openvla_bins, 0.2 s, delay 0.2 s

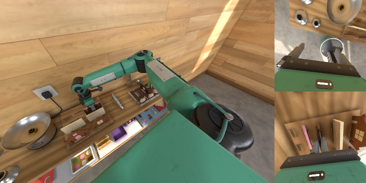R -311 112 645, 0 70 71, 60 57 -56, 7. L -539 206 196, 0 70 71, 78 -45 44, 110. Base. Camera 600, 0 -70 -71

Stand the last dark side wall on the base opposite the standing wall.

144 104 115 128 115 114 10 128 128 128 128 128 128 255 128 128 128
